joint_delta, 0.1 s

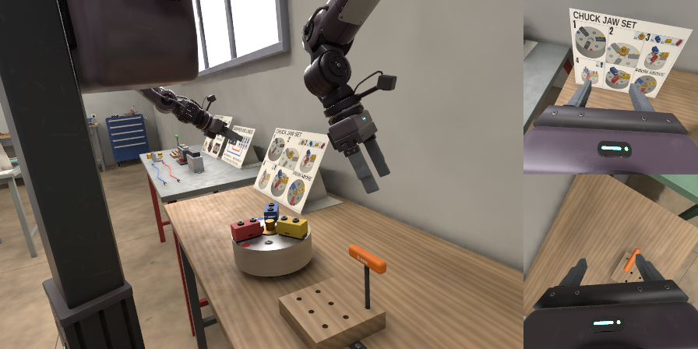R joints 97 59 -127 129 -83 -32 57, 331 -332 1053, 13 -39 -91, -96 -29 -1, 90. L joints 85 82 -130 106 11 -14 -95, 541 373 1061, 81 -14 -57, -18 -98 0, 70. Torso joints 936. Base. Camera -198 -628 1232, 63 73 -26, 74 -67 -10

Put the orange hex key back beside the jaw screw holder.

R547343430468493460505500 L490505514504495501497500 T498 B500500500
